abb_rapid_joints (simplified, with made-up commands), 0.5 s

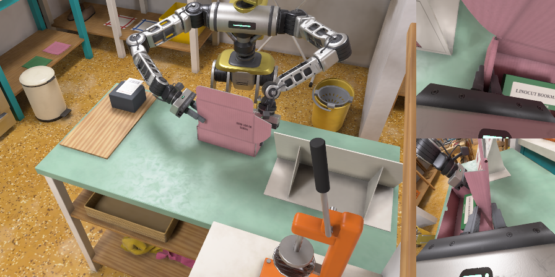R joints 75 47 -83 87 137 -41 -67, 537 -73 133, 20 88 -42, 97 -22 0, 26. L joints 101 36 -121 101 69 -50 63, 530 144 33, 43 -9 -90, -21 -98 0, 9. Torso joints 389. Base. Camera 1598 202 1062, -70 -17 -69, -22 98 -2
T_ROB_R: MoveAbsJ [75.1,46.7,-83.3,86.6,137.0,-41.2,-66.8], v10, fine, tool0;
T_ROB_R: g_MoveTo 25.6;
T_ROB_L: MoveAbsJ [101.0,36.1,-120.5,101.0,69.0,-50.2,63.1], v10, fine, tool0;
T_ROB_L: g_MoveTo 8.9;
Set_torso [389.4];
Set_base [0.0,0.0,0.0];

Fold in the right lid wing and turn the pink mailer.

T_ROB_R: MoveAbsJ [74.8,47.0,-83.1,86.9,137.0,-40.9,-67.0], v10, fine, tool0;
T_ROB_R: g_MoveTo 0.4;
T_ROB_L: MoveAbsJ [101.0,36.2,-120.5,101.0,69.2,-49.8,62.5], v10, fine, tool0;
T_ROB_L: g_MoveTo 0.0;
